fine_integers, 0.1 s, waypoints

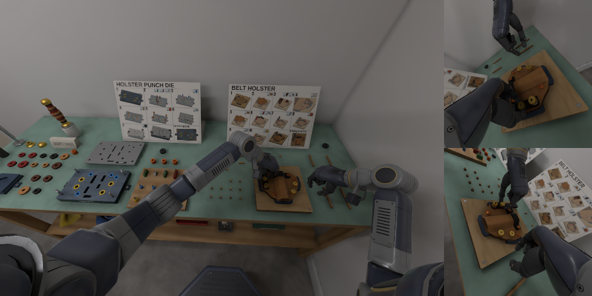R 433 -333 71, 0 0 -100, 79 61 0, 12, tips 15 28 124, 15 65 125, 7 43 74, -10 40 66, -22 39 59. L 487 -154 49, 0 1 -100, -19 98 1, 6, tips 15 -33 124, 15 -64 125, 7 -44 64, -10 -41 58, -22 -41 52. Base. Head 3 48. Camera 112 3 640, 67 4 -74, 5 -100 0
43256,-33330,7093,-13836,-28162,-46,1157,1505,2774,12412,1499,6532,12550,657,4330,7400,-993,4023,6602,-2164,3909,5942,48750,-15401,4916,2990,-31236,-146,619,1544,-3291,12358,1544,-6395,12454,658,-4426,6378,-967,-4113,5760,-2201,-4059,5169,0,0,0,520,8375

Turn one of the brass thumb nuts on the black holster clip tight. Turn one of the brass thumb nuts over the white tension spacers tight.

43355,-33452,7006,-13836,-28158,-53,1118,1494,2814,12434,1480,6517,12547,651,4339,7421,-1006,4022,6456,-2113,3909,5915,48786,-15526,5001,9697,-29903,-9,67,1644,-4591,12058,1744,-5095,12154,658,-4326,6978,-967,-4113,6261,-2101,-3959,5669,22,-27,-3,541,8379
